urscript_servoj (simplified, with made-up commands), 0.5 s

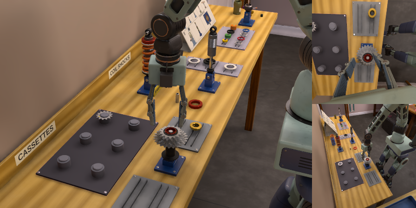R joints -29 25 -27 126 20 32 60, 411 30 155, 1 -1 -100, -96 -28 -1, 65. Torso joints 429. Base. Camera 68 949 806, 32 -79 -53, -93 -38 0
servoj([-0.4989, 0.4391, -0.4728, 2.2024, 0.3556, 0.5647, 1.0463])
rq_move(134)
set_torso([0.429])
set_base([0.000, 0.000, 0.0000])

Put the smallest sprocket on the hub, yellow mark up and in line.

servoj([-0.2933, 0.6380, -0.4110, 1.8579, 0.3639, 0.7157, 0.8446])
